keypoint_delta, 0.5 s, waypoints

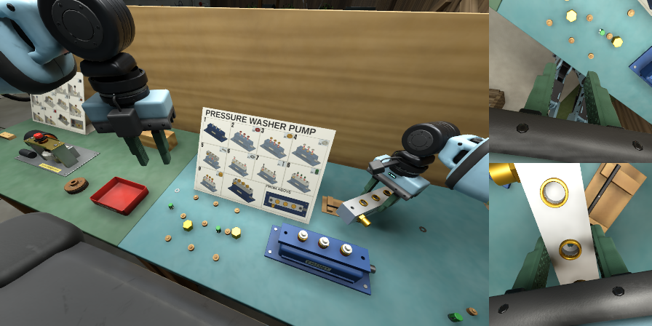R 367 431 309, -11 99 -4, -41 -1 91, 44. L -174 233 266, 0 100 -1, 100 0 10, 32. Base. Camera 546, 0 68 73, 100 0 0

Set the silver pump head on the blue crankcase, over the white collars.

R387463462478500520545501505 L499499499501501501501501501 B500500500
